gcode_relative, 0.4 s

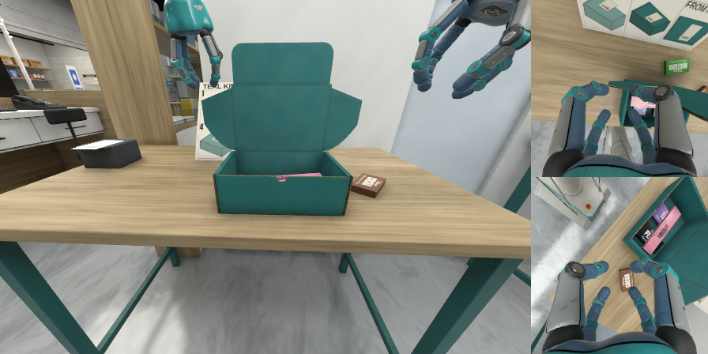R 420 -264 232, 7 30 -95, 99 -13 3, 43, tips 0 -29 123, 28 0 123, 0 28 123, -28 0 123. L 615 93 249, 28 -8 -96, 71 -65 27, 44, tips 0 29 123, 28 0 123, 0 -28 123, -28 0 123. Base. Head -4 24. Camera 170 -8 213, 91 -7 -41, -7 -100 0

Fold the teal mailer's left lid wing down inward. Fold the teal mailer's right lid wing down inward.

T1 G91 G1 X26.7 Y-43.4 Z13.5 A-1.0 B4.5 C-25.1 S44.0
T2 G91 G1 X0.9 Y-6.8 Z-2.8 A0.4 B0.8 C-0.3 S44.5
